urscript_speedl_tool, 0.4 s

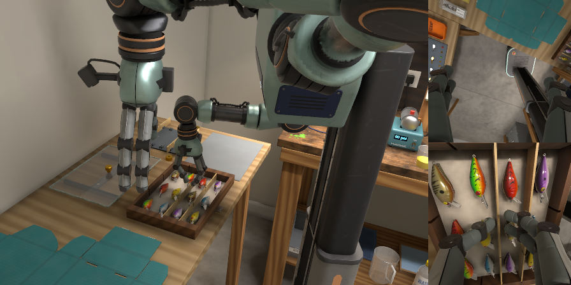R -28 715 1108, 10 99 -6, 93 -12 -36, 12, tips 0 -15 146, 12 14 146, -12 14 147. L -84 303 532, 0 100 0, 4 0 100, 126, tips 0 75 145, 12 -74 147, -12 -74 147. Base. Camera 763, 3 46 89, 100 -7 0

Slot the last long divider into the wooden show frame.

speedl(in_tool([0.046, -0.042, -0.058, 0.01, -0.06, 0.54]), a=5) # right
rq_move(230) # right
set_thumb([0.000, 0.000, 0.000]) # right
set_index([0.000, 0.000, 0.000]) # right
set_middle([0.000, 0.000, 0.000]) # right
speedl(in_tool([0.000, -0.001, 0.000, 0.00, 0.00, 0.00]), a=5) # left
rq_move(0) # left
set_thumb([0.000, 0.000, 0.000]) # left
set_index([0.000, 0.000, 0.000]) # left
set_middle([0.000, 0.000, 0.000]) # left
set_base([0.000, 0.000, 0.000])
